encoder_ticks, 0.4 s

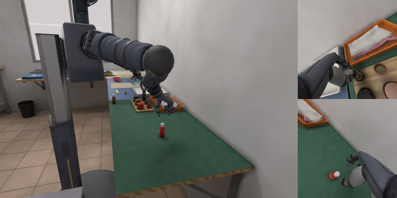R joints 69 77 -108 136 17 -62 90, 390 -288 156, 0 0 -100, 99 -11 0, 44, tips 15 18 124, 23 76 125, 6 77 126, -10 40 66, -21 39 60. L joints 73 55 -99 90 48 -38 52, 601 294 130, 0 -1 -100, -99 12 0, 12, tips 15 -29 124, 24 -58 125, 7 -56 125, -10 -43 56, -22 -42 51. Torso joints 815. Base. Camera -120 -930 522, 51 80 -33, 85 -53 3
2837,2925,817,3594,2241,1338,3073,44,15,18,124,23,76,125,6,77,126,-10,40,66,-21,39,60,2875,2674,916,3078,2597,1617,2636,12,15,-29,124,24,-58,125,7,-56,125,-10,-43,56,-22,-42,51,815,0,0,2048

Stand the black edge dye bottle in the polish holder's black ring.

2837,2925,817,3594,2241,1339,3072,44,15,17,125,23,77,125,6,77,125,-10,40,66,-21,39,60,2856,2676,927,3100,2508,1603,2692,0,19,-43,120,21,-46,121,6,-53,124,-10,-44,55,-21,-42,51,815,0,0,2048
